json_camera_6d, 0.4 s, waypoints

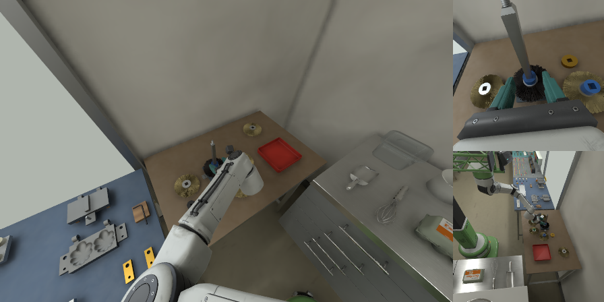R -36 58 668, -48 -15 87, 82 -44 37, 56. Base. Head -31 50. Camera 649, 0 -64 -77
{"arm": {"position": [-0.036, 0.058, 0.668], "rotation": [-0.327, -0.885, -0.330, 0.816, -0.441, 0.374], "gripper": 0.056}, "base": [0.000, 0.000, 0.000], "head": [-0.541, 0.872]}

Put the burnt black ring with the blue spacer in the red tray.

{"arm": {"position": [-0.045, 0.061, 0.691], "rotation": [-0.327, -0.885, -0.330, 0.816, -0.441, 0.375], "gripper": 0.056}, "base": [0.000, 0.000, 0.000], "head": [-0.542, 0.872]}
